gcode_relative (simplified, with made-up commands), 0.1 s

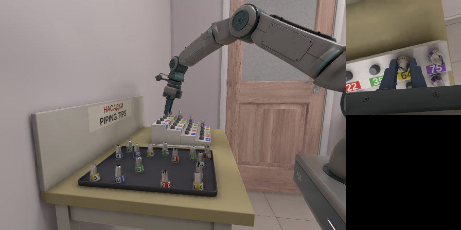R 650 -375 104, 26 1 -97, 0 -100 -1, 20. Camera 336 484 233, 31 -94 -16, -95 -31 -1

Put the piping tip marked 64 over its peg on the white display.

G91 G1 X0.0 Y0.0 Z0.0 A0.0 B0.0 C0.0 S32.5
